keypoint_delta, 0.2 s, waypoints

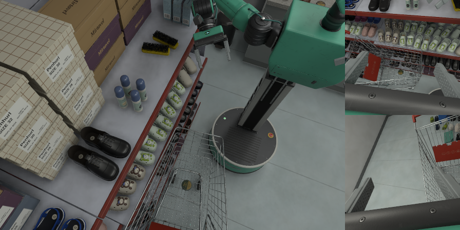R 168 699 602, 23 49 -84, -92 38 -3, 100. L 510 544 429, -81 58 4, 24 27 93, 110. Camera 2141, 1 89 47, 100 -1 0

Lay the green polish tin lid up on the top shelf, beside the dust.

R483535452513471504527497493 L500500500499500500499500500
